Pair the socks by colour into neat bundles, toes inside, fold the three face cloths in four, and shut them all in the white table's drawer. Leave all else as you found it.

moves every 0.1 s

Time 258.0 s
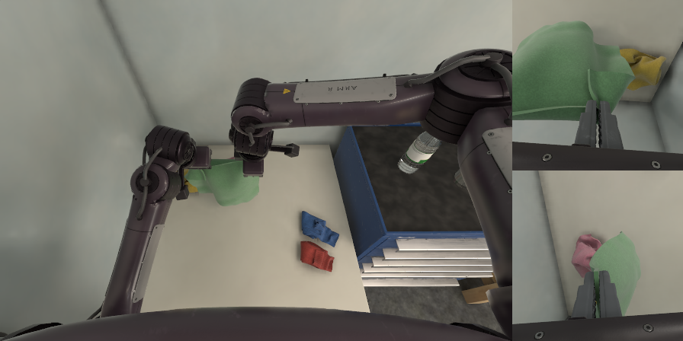C555 R499636353500591540500540409004e567548310 L460637350500590544400500500003e440626245 E500554

hold
hold
hold
hold
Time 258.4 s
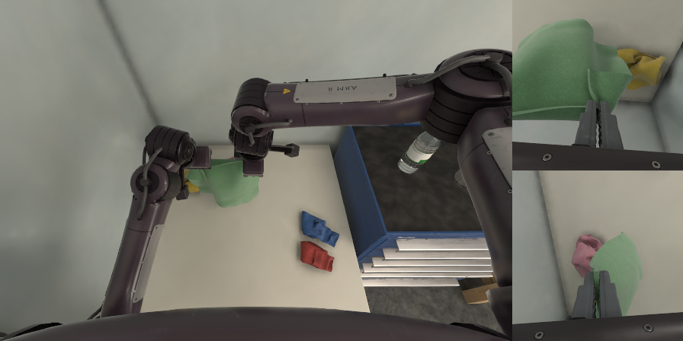C555 R499636353500591540500540409004e567548310 L460637350500590544400500500003e440626245 E500554

hold
hold
hold
hold
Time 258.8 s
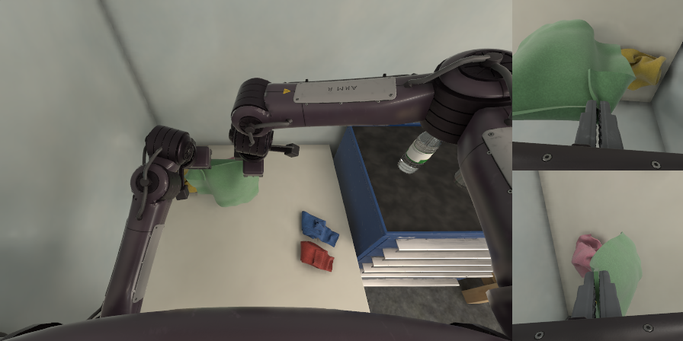C555 R499636353500591540500540409004e567548310 L460637350500590544400500500003e440626245 E500554

hold
hold
hold
hold
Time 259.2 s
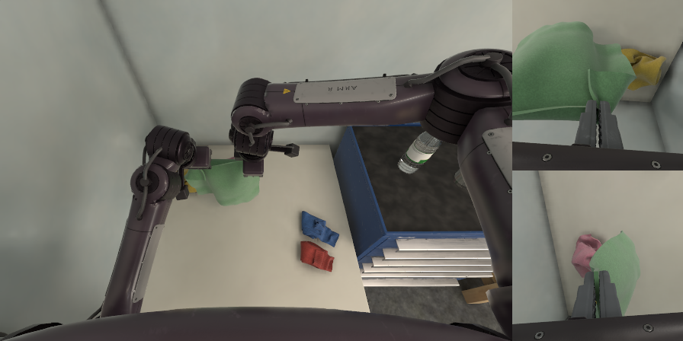C555 R499636353500591540500540409004e567548310 L460637350500590544400500500003e440626245 E500554

hold
hold
hold
hold
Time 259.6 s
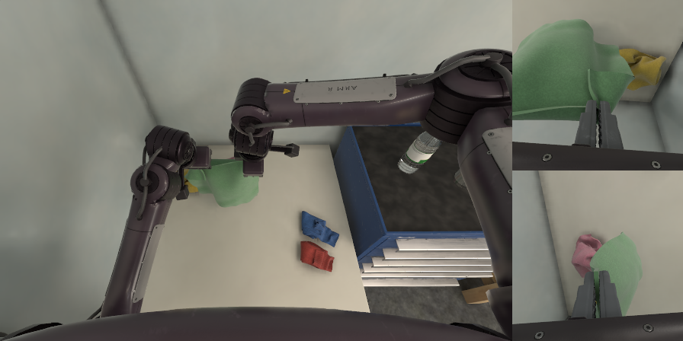C555 R499636353500591540500540409004e567548310 L460637350500590544400500500003e440626245 E500554

hold
hold
R502507513 L500507513498500500500
R502515525498500500500 L500515525496500500500
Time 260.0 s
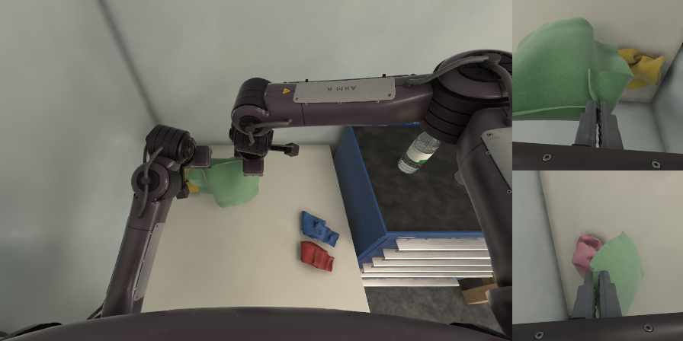C555 R499638356500591541500541409004e567549311 L459638353500590543400500500003e441625248 E500554

R503518522497500500500 L501517522495500500500
R502517510498500500500 L500517509496499500500
R501515492498500500500 L500515491497499500500
R501513477498500500500 L499513477498500501500
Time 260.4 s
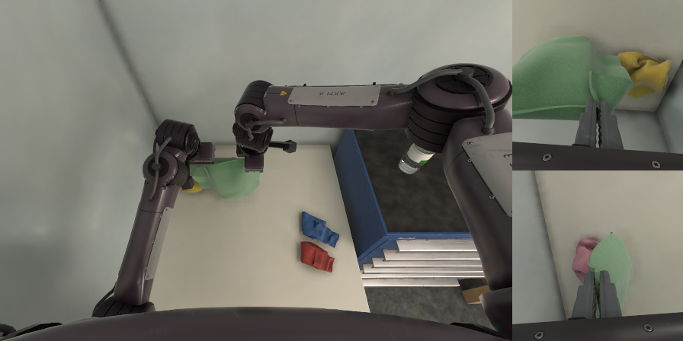C555 R499646359500593536500536407004e564553309 L460646356500593536400501500003e443625250 E500554

R501513468e502507499 L499513468498500501500
R501514466499500500500e501506499 L500514466
R501516469497500500500 L500516469498499500500
R501517473497500500500 L499517473497500500500
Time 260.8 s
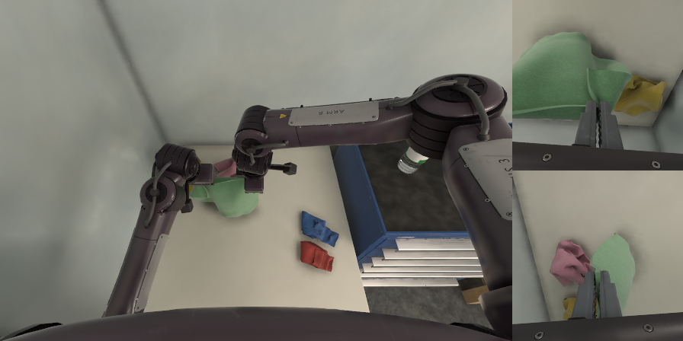C555 R499653347500594534500534406004e566557311 L460653344500594534400500500003e440626240 E500554

R501518475497500500500 L499518475497500500500
R501517475497500500500 L500518475497500500500
R501517474497499500500 L500518474497499500500
R501517473497500500500 L500517473497499501500
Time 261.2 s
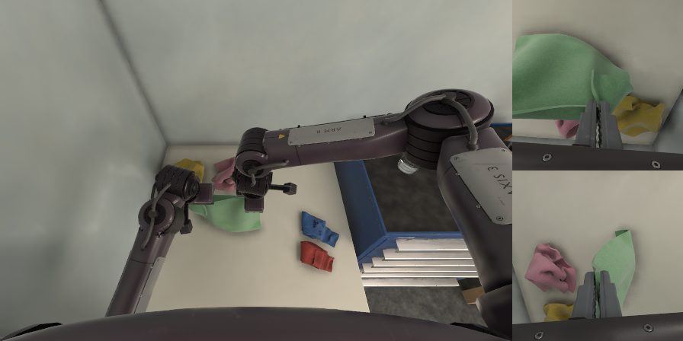C555 R500661336500595530500530405004e566562310 L460661333500595530400500500003e439626229 E500554

R501518474497500500500 L500517474497500501500
R501518475497500500500 L499519475497500500500
R500519476497500500500e495511498 L500520476497500500500
R500520476497500500500e495511498 L500520476497500500500
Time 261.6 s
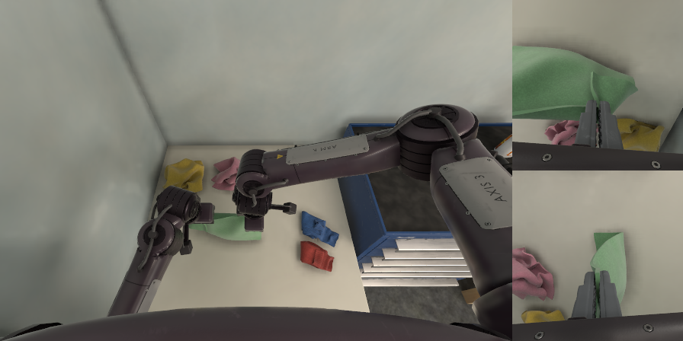C555 R500669325500597526500526403004e565568309 L460669322500597526400500500003e436625221 E500554

R501520476497500500500e496513497 L500520477497499500500
R501519476497500500500e498513497 L500520476497499500500
R501519477497500500500e498512497 L500520476497500501500
R501520477497500500500 L500520476497500501500
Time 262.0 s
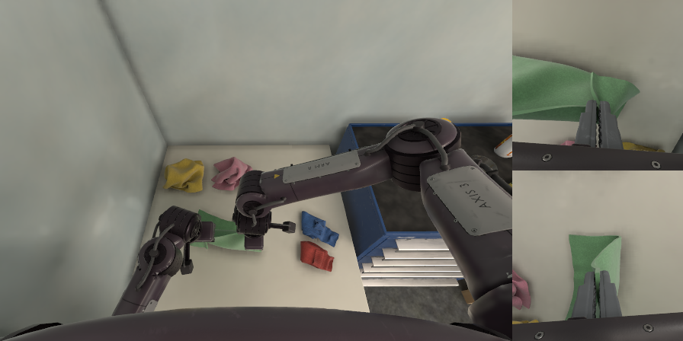C555 R500678315500598521500521402004e564573308 L460678312500598521400500500003e433622213 E500554

R500520477497500500500 L499520477497500500500
R500520477497499500500 L499521477497500500500
R501520477497499500500 L500521476497499500500
R501520477498500501500 L500520477497499500500
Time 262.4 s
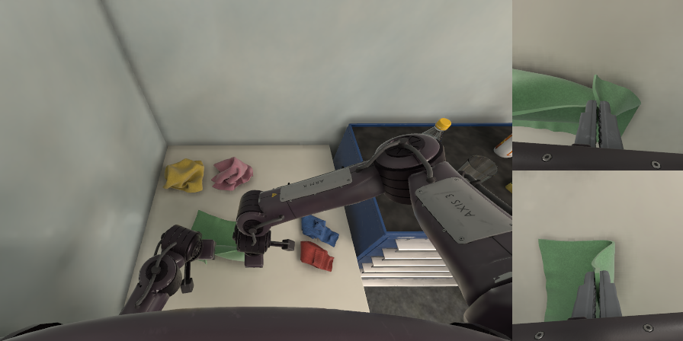C555 R500687306500599517501517401004e562580306 L460688302500599517400500500003e432620208 E500554

R501520476498500501500 L500520477497500501500
R501520477497500500500 L500520476497500501500
R501520477497500500500e494512494 L500520477498500500500
R501520477497500500500e494512494 L500520477498500500500
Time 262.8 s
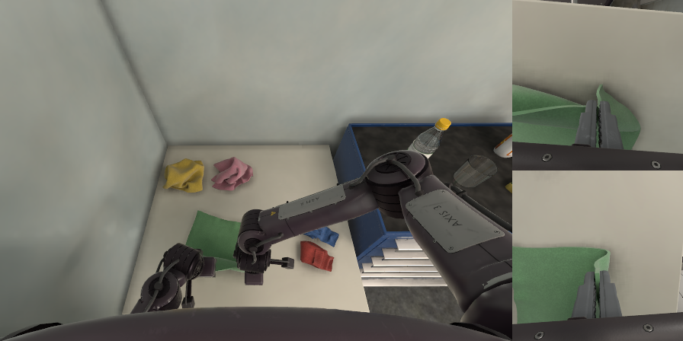C555 R500697296500599513500513401004e561586303 L460697292500599513400500500003e430617203 E500554

R501520477497500500500e495514493 L499520477497500500500
R501520477497500500500e495514492 L499521476497499500500
R501520477498500500500e495513492 L500520477497499501500
R501519479498500500500 L500519478497500501500
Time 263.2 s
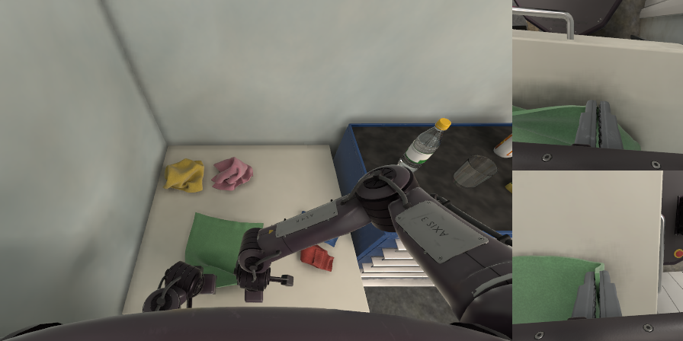C555 R500706286500600509500509400004e558592300 L460706283500600508400500500003e429616200 E500554

R501512487 L500512486
hold
hold
hold
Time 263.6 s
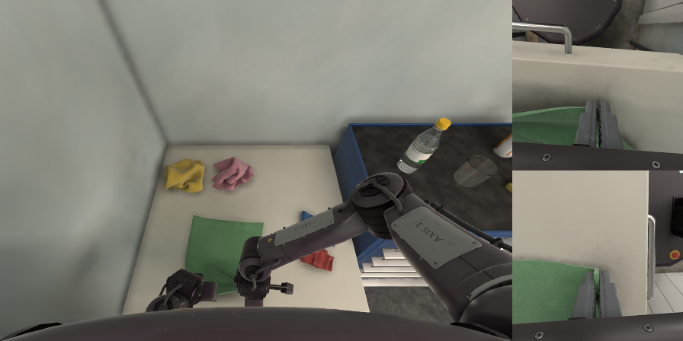C555 R500709283500600507500507400004e557595298 L460709279500600507400500500003e429615200 E500554

R501500495500500500505 L499499499500500500510
R501500490500500500510 L497499498500500500511
R501500488 L497499497
R501500489500500500517 L498499497500500501518
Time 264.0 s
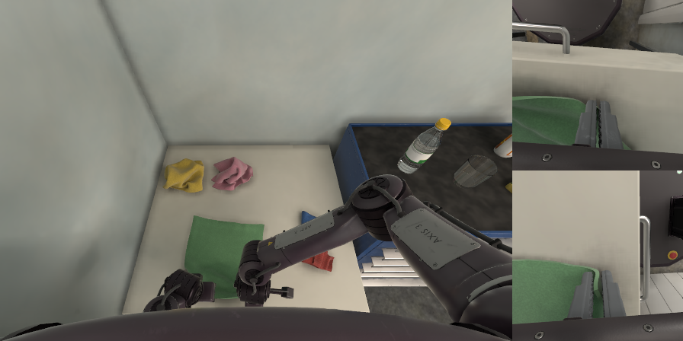C555 R500709280501600507500507400014e557596297 L459709279500600507400500500009e429615199 E500554

R500499492
R501499495500500500503 L500499499500500500503
R501498497500501501500 L500497500
R501495498500503501500 L501494500500500500503
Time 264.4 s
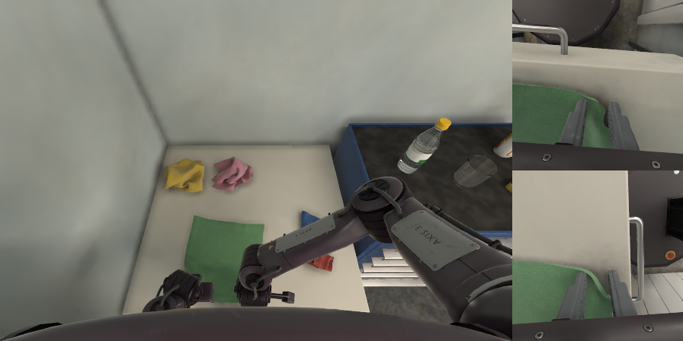C555 R500709277500600507500507400024e558596297 L458708279500600507400500500024e429615199 E500554

R502489499500504500500 L501490499
R502485499500504500505 L501486500
R502481499500504501500 L501482501
R503481499500503500500e505492505 L501482501
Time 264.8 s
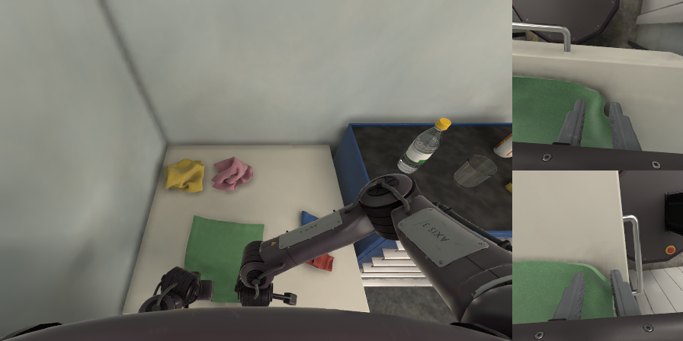C555 R501703277500600507493507400029e561595298 L458702279500600507400500500027e428614197 E500554

R502488500500502500500 L500489500
L500496500500500500503
hold
hold
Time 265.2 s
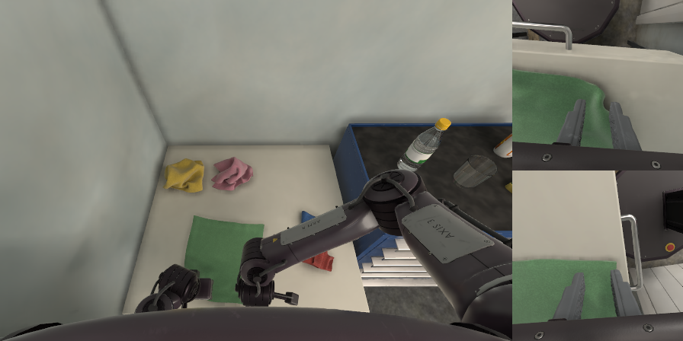C555 R501700277500600507492507401029e562593299 L458700279500600507400500500028e428613197 E500554

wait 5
R500500499
hold
hold
hold
R501500509500508500500 L499499510500501500500
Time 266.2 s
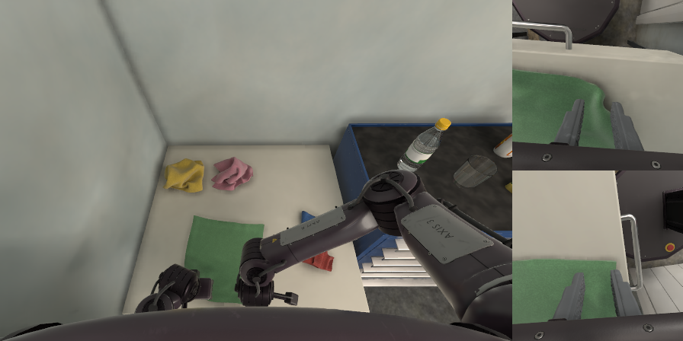C555 R501700277500600507492507401029e562593299 L458700279500600507400500500030e428613197 E500554

R501500520500515501500 L497500521500502500500
R501500525500517501500 L497500526500502500500
R501500525500518501500 L497500527500502500500
R501500524500518501500 L496500526500503500500
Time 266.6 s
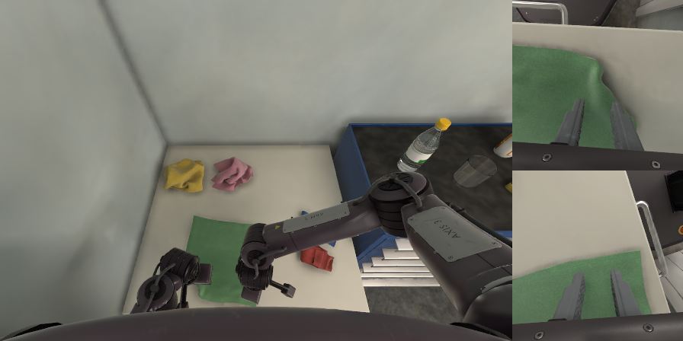C555 R501700287501600507467506406029e565594298 L457700290500600506400500503030e433618203 E500554

R501500524500517501500e504498501 L496499525500503500500
R501500524500517501500e503498501 L496499524500502500500
R501499524500517502500e503500500 L496500525500502500500
R501500523500517501500e502501499 L496500526500502500500
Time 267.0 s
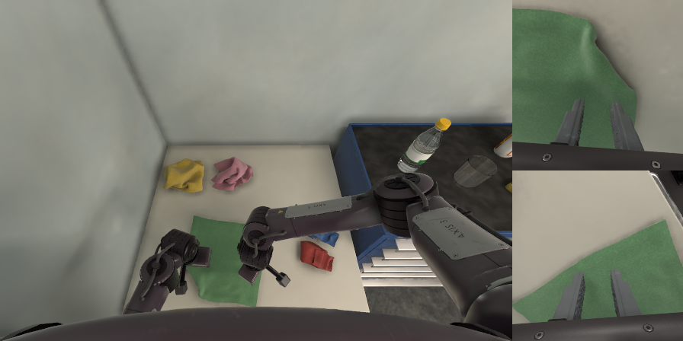C555 R501700298500600506444505418029e566594298 L455700302501600506400500507030e438622212 E500554

R501500524501518501500e500501499 L496499526500502501500
R500500524500517501500 L496499525500503500500
R500500524500517501500 L496500525500503500500
R500499523500517502500 L496500525500502500500
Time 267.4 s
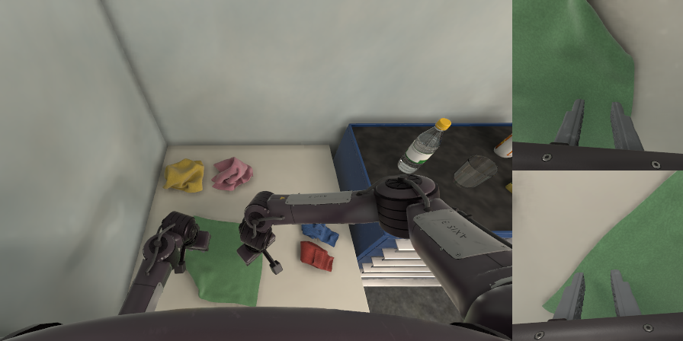C555 R501701309501600506423504436029e566594297 L452700313501600506401500511030e440625223 E500554

R501499523500517502500 L496499525500502500500
R502500524500518501500 L496499525500503500500
R501500524500518501500 L496500526
R501500524500517501500 L496500526501502500500
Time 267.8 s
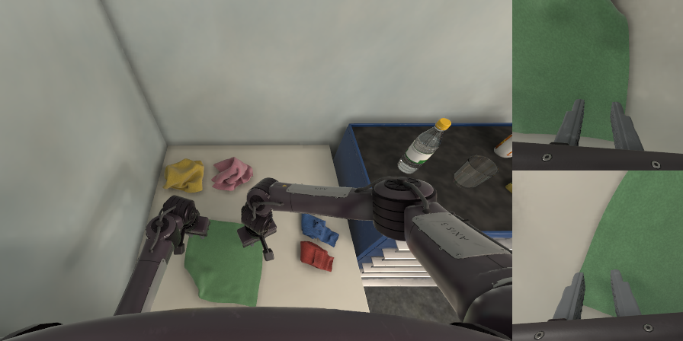C555 R502701320500600505409502459029e564595297 L450701325501600505401500515030e442626234 E500554

R500500524500517501500 L496499525501503500500
R500499524501517501500 L496499525500503500500
R501499524501517501500e487498503 L496499525500502500500
R501500524500517501500 L496499525500502501500
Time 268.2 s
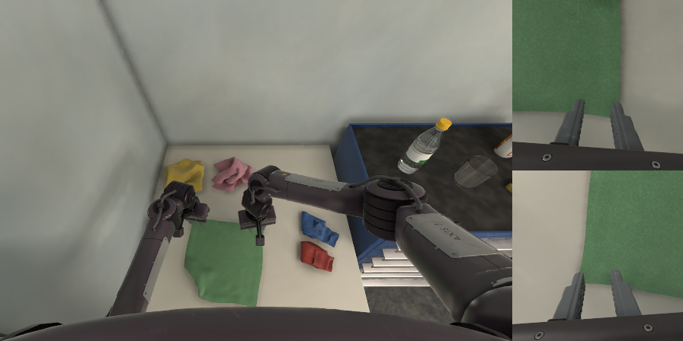C555 R502701331500600505401501484029e560595297 L449701336501600505402500518030e442626245 E500554

R501500522500516501500 L496499523500502501500
R500499512500510501500 L498499514
hold
R501498499
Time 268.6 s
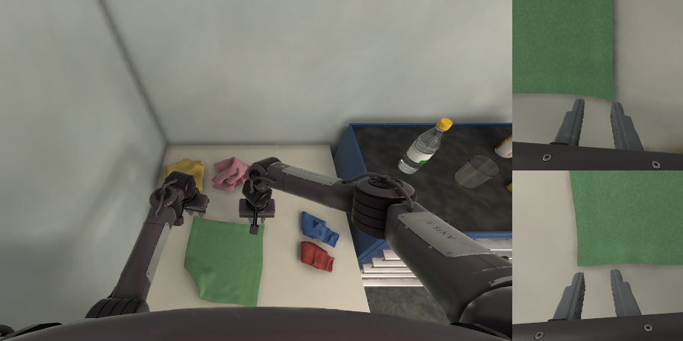C555 R501701337500600505400500500029e556595296 L448701343501600505402500520030e441624252 E500554

R502499498501500500500
R501499499 L500499499
hold
hold
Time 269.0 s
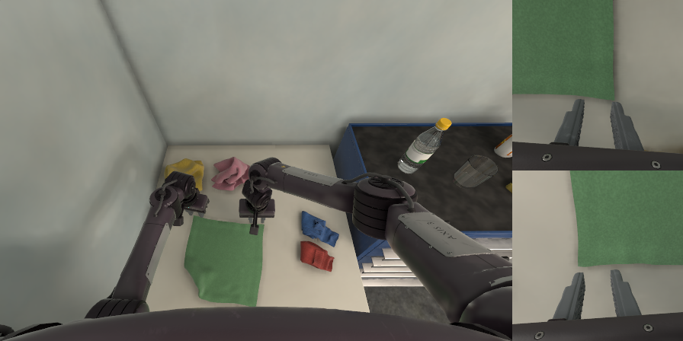C555 R501701337500600505400500500029e556595297 L447701343501600505402500520030e441624252 E500554

hold
R501498499 L500499499500501500500
hold
R501499499
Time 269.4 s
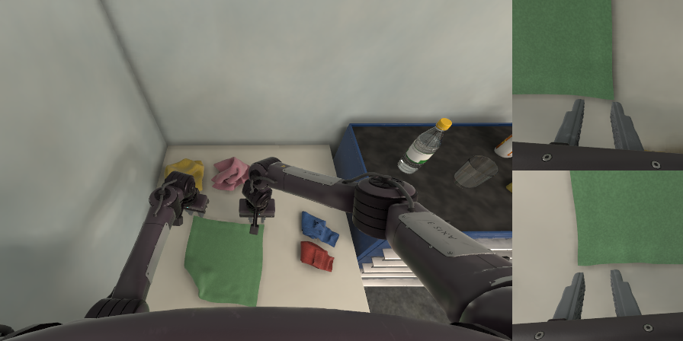C555 R502701337500600505400500500029e556595297 L447701343501600505402500521030e441624252 E500554

hold
hold
R501506497 L501506499
R501512496499500500500 L502512498
R501514495 L502514498499500500500
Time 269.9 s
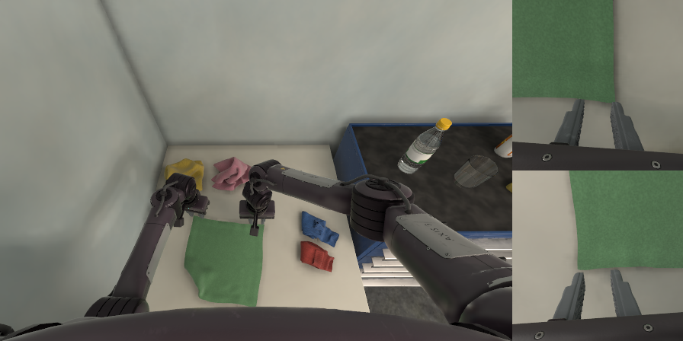C555 R502704337500600505400500500029e554596296 L447704343501600505402500521030e441624253 E500554

R501514496 L502514498
R501514496 L502514498
R502513495499500500500 L502513497
R501507496 L502507498
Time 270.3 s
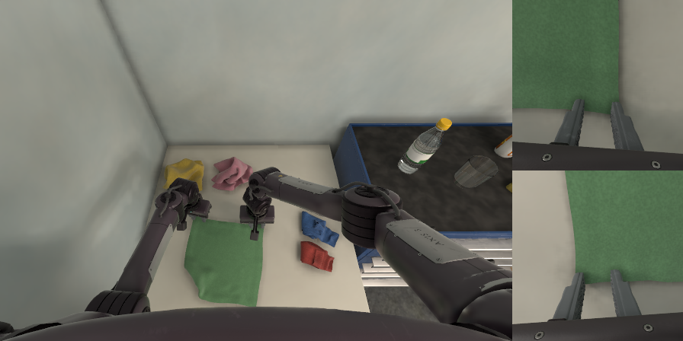C555 R502710335500600504400500500029e550599294 L448710342501600504402500521030e441624255 E500554

L501501499500500500500
hold
hold
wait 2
R501499498 L501499498
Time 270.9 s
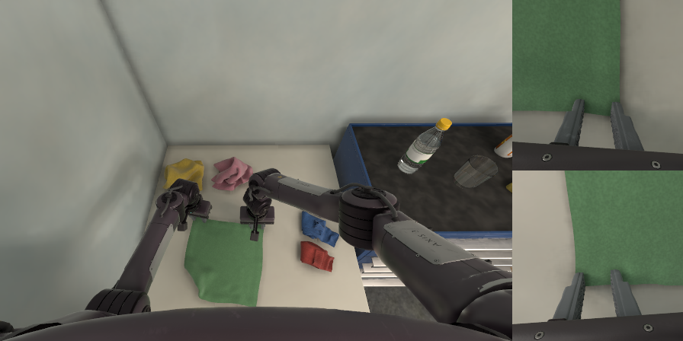C555 R502711335500600503400500500029e550599294 L448711342501600504402500521030e441623256 E500554

L502499498
R502499498
hold
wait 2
R501500499 L500500499
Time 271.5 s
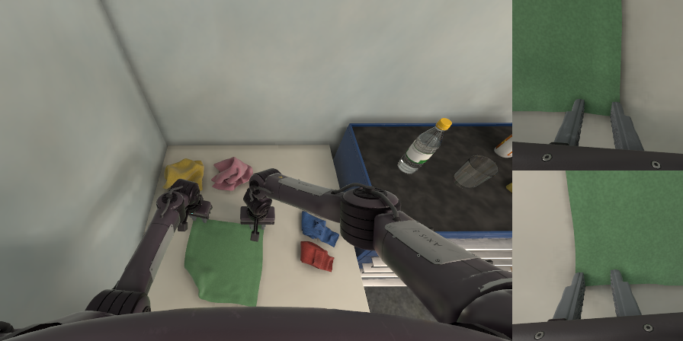C555 R502711335500600503400500500029e551599294 L449711342501600504402500521030e441624256 E500554

L500501499
R501500498
R501501499 L501501499
hold
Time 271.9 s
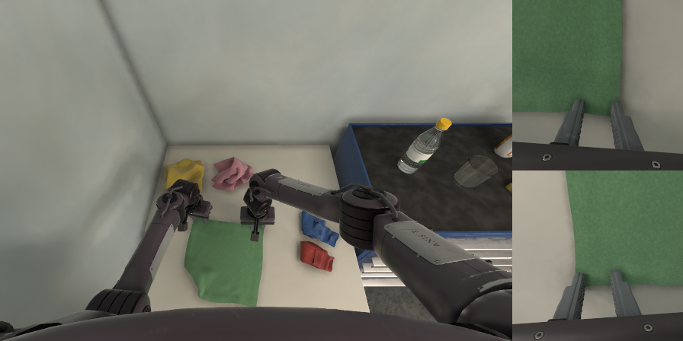C555 R502711335500600503400500500029e550599294 L448711342501600504402500521030e441624256 E500554

L500501499
L500502499
R501501499
R500501499500500500494 L501502499500500500493
R499501499 L502502499
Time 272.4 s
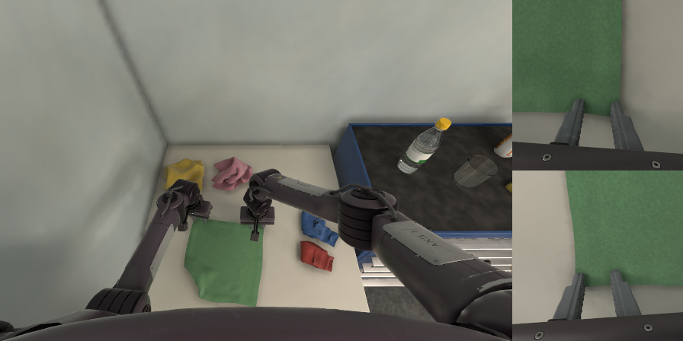C555 R502711336500600503400500500029e549599294 L448711343501600504402500521030e441623257 E500554

R498501499500500500490 L503502498500500500490
R497501499 L504502498
R497501498500500500490 L504502498500500500493
R498501498500500500490 L504502497
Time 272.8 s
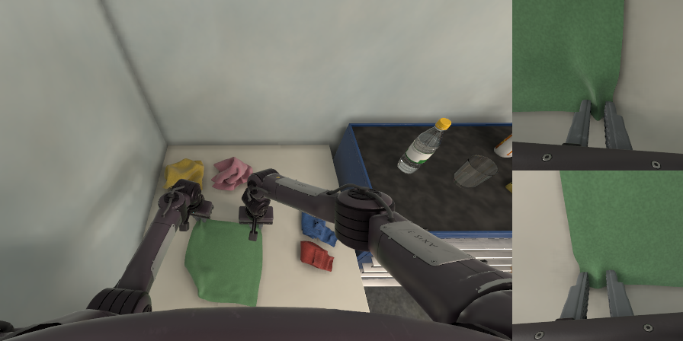C555 R501711336501600503400501500019e548599294 L450711343501600504402500521014e441623257 E500554

R498501498 L503502497500500501496
R499502498500500500497 L503502497
R498501498 L502502497499500500497
R499502498500500500497 L502502497
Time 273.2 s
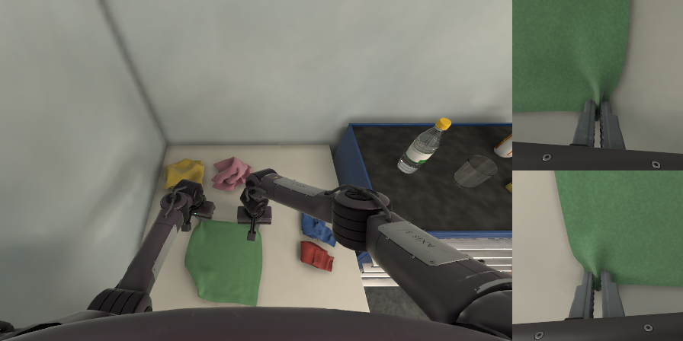C555 R499711336500600503400500500008e547599294 L451711342501600503402500521005e442624256 E500554

hold
hold
R502502498
hold
R502502498500500500490
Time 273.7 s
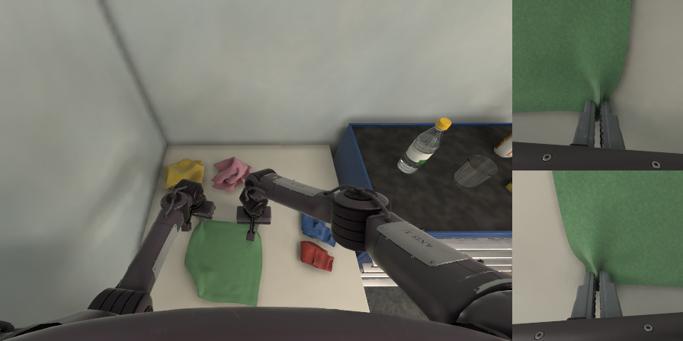C555 R499711336500600503400500500005e546599293 L451711342501600503402500521005e442624256 E500554

L500503498
hold
hold
R502503498
L500502498
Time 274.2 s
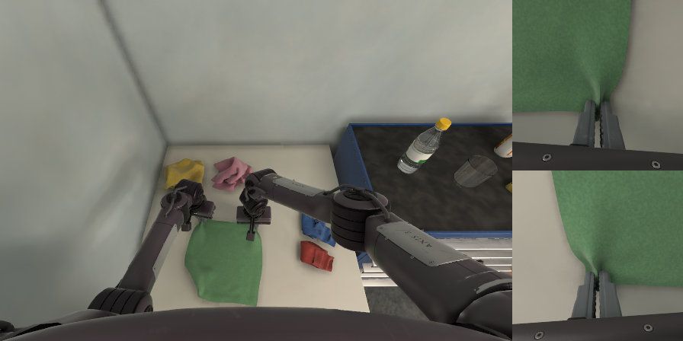C555 R499711336500600503400500500004e546599293 L451711343501600503402500521005e442623257 E500554

hold
R502502498
L500503498
hold
hold
L500502498
hold
R502503498
L500503498
R502502498
hold
L500502498
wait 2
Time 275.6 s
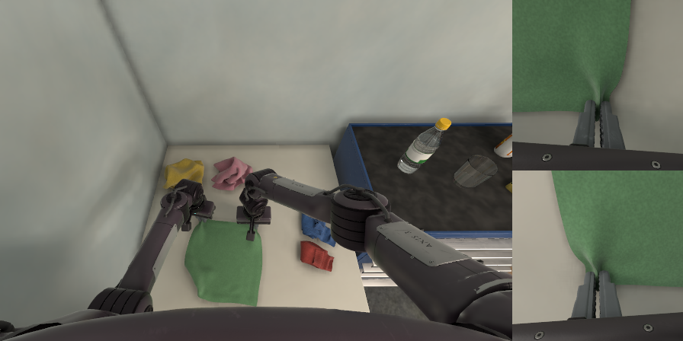C555 R499711336500600503400500500004e546599293 L451711343501600503402500521005e442624257 E500554

hold
L500503498
hold
hold
L500502498
hold
hold
L500503498
hold
hold
L500502498
R502503498
hold
R502502498 L500503498
hold
hold
hold
L500502498
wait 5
L500503498
hold
hold
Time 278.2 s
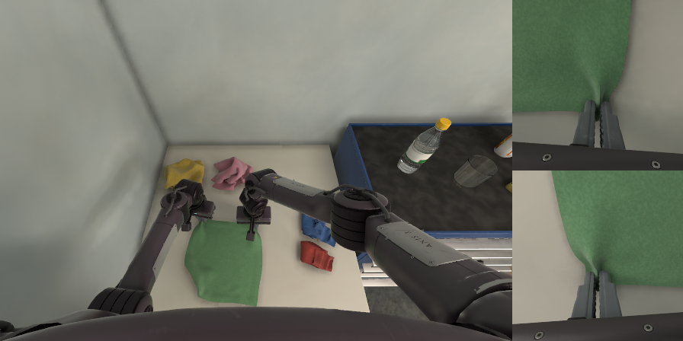C555 R499711336500600503400500500004e546599293 L451711342501600503402500521005e442623257 E500554

L500502498
R502503498
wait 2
R502491498503499500500 L501490494503498500500
R503479497506499500500 L501478491506496500500
R503471497507500500500 L500472491507495501500
